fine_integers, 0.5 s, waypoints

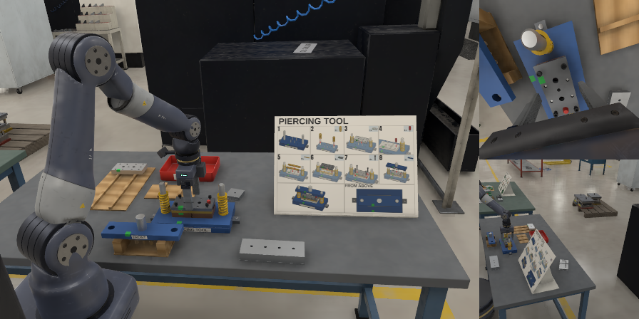R 416 -183 79, 0 0 -100, 100 1 0, 76. Base. Camera -494 -471 650, 89 14 -43, 13 -99 -4
41630,-18306,7919,22061,22331,-4,7594,0,0,0

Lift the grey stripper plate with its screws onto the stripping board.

40846,-17000,9719,26351,17136,42,3272,4,-8,1
